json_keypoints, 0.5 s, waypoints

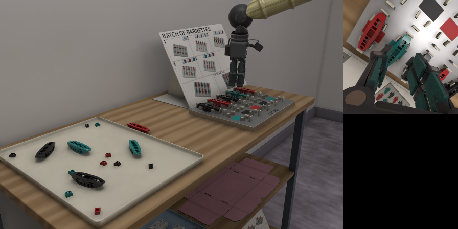R 643 -596 89, 0 0 -100, -29 96 0, 40. Base. Camera 157 535 411, 53 -77 -35, -82 -57 -1
{"arm": {"points": [642.9, -595.4, 209.3, 652.1, -624.3, 89.4, 634.6, -566.9, 89.2]}, "base": [0.0, 0.0, 0.000]}

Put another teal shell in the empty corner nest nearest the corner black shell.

{"arm": {"points": [662.2, -439.0, 211.6, 687.6, -456.0, 91.7, 638.5, -421.5, 91.5]}}
